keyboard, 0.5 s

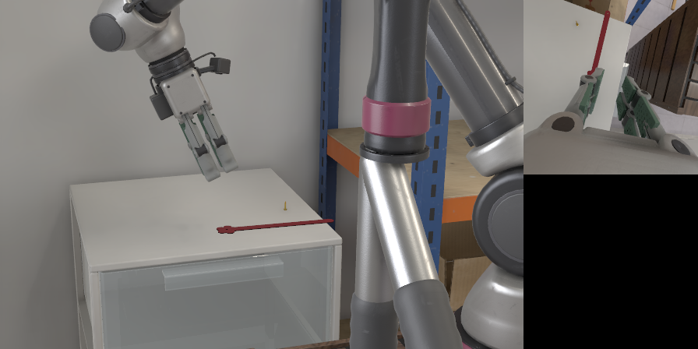R -69 377 1265, 40 92 1, 22 -9 -97, 34. Camera 503, 0 30 95, 100 0 0

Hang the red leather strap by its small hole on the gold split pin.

> d23 f29 w34 i8 q1 l16
